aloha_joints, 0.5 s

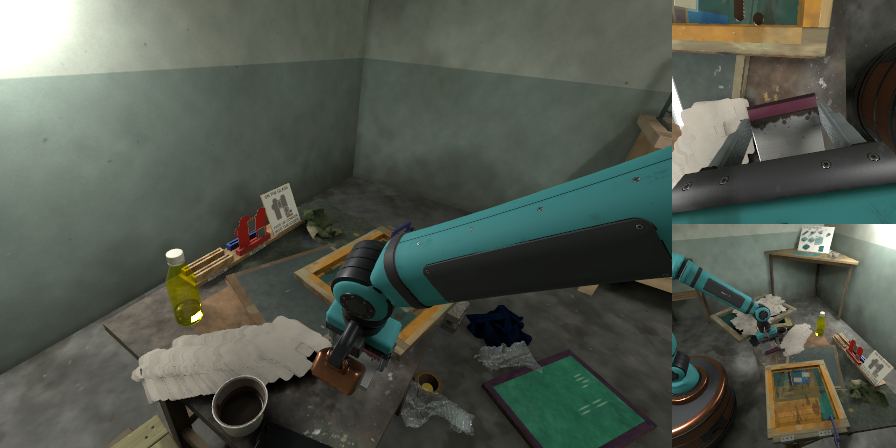R joints -5 3 128 -19 43 -87, 612 -1 72, 15 -21 -97, -96 -27 -9, 85. Camera 395 325 569, 57 -64 -52, -72 -69 6
[-0.087, 0.044, 2.234, -0.330, 0.752, -1.516, 0.77]

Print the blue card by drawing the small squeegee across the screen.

[-0.149, 0.109, 2.299, -0.452, 0.673, -1.567, 0.68]
